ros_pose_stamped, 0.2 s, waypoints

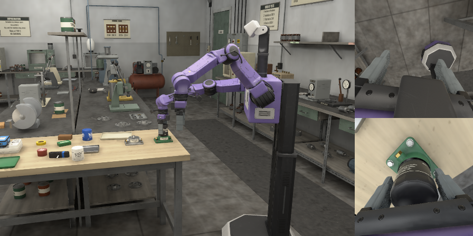R 673 -168 75, 0 0 -100, -20 -98 0, 82. L 485 475 291, 0 0 -100, 0 -100 0, 94. Base. Camera 331 1996 698, 11 -97 -24, -99 -11 0
right_pose: {position: {x: 0.6728, y: -0.1681, z: 0.0747}, orientation: {x: -0.995, y: 0.100, z: 0.002, w: 0.002}}
right_gripper: {position: 0.0817}
left_pose: {position: {x: 0.4846, y: 0.4746, z: 0.2910}, orientation: {x: -1.000, y: 0.000, z: 0.000, w: 0.000}}
left_gripper: {position: 0.0940}
base: {forward: 0.0000, left: 0.0000, turn_left: 0.000}

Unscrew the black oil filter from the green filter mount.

right_pose: {position: {x: 0.6727, y: -0.1679, z: 0.0752}, orientation: {x: -0.894, y: 0.449, z: 0.002, w: -0.002}}
left_pose: {position: {x: 0.4839, y: 0.4747, z: 0.2915}, orientation: {x: -1.000, y: 0.000, z: 0.000, w: 0.000}}
